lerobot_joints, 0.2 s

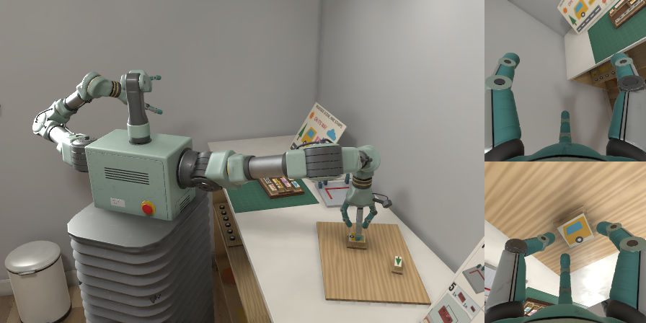R joints 39 114 -60 99 -98 83 17, 229 -646 60, 0 0 -100, -60 80 0, 61, tips 0 -27 147, 53 31 147, -23 14 147. L joints 84 63 -33 139 -126 90 -99, 438 190 365, 77 -52 -37, -64 -64 -43, 142, tips 0 82 147, 71 -41 147, -71 -41 147. Torso joints 256. Base. Camera -1076 -716 846, 86 31 -40, 33 -94 -1
{"right_j1.pos": 39.4, "right_j2.pos": 113.8, "right_j3.pos": -59.9, "right_j4.pos": 99.2, "right_j5.pos": -97.6, "right_j6.pos": 82.7, "right_j7.pos": 17.0, "right_grip.pos": 43, "right_thumb_x.pos": 0.0, "right_thumb_y.pos": -27.1, "right_thumb_z.pos": 146.9, "right_index_x.pos": 53.1, "right_index_y.pos": 30.7, "right_index_z.pos": 146.9, "right_middle_x.pos": -23.4, "right_middle_y.pos": 13.5, "right_middle_z.pos": 146.7, "left_j1.pos": 83.9, "left_j2.pos": 62.6, "left_j3.pos": -33.0, "left_j4.pos": 139.3, "left_j5.pos": -125.8, "left_j6.pos": 90.1, "left_j7.pos": -99.3, "left_grip.pos": 100, "left_thumb_x.pos": 0.0, "left_thumb_y.pos": 82.0, "left_thumb_z.pos": 146.6, "left_index_x.pos": 71.1, "left_index_y.pos": -41.0, "left_index_z.pos": 146.5, "left_middle_x.pos": -71.1, "left_middle_y.pos": -41.1, "left_middle_z.pos": 146.5, "t1.pos": 256.0, "forward.pos": 0.0, "left.pos": 0.0, "turn_left.pos": 0.0}

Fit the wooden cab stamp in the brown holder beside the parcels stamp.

{"right_j1.pos": 38.9, "right_j2.pos": 113.0, "right_j3.pos": -60.2, "right_j4.pos": 98.9, "right_j5.pos": -98.1, "right_j6.pos": 82.3, "right_j7.pos": 17.5, "right_grip.pos": 43, "right_thumb_x.pos": 0.0, "right_thumb_y.pos": -27.4, "right_thumb_z.pos": 146.8, "right_index_x.pos": 53.5, "right_index_y.pos": 31.0, "right_index_z.pos": 146.8, "right_middle_x.pos": -22.9, "right_middle_y.pos": 14.0, "right_middle_z.pos": 146.6, "left_j1.pos": 83.9, "left_j2.pos": 62.6, "left_j3.pos": -33.0, "left_j4.pos": 139.2, "left_j5.pos": -125.8, "left_j6.pos": 90.1, "left_j7.pos": -99.3, "left_grip.pos": 100, "left_thumb_x.pos": 0.0, "left_thumb_y.pos": 82.0, "left_thumb_z.pos": 146.6, "left_index_x.pos": 71.1, "left_index_y.pos": -41.0, "left_index_z.pos": 146.5, "left_middle_x.pos": -71.1, "left_middle_y.pos": -41.1, "left_middle_z.pos": 146.5, "t1.pos": 256.0, "forward.pos": 0.1, "left.pos": 0.0, "turn_left.pos": 0.0}
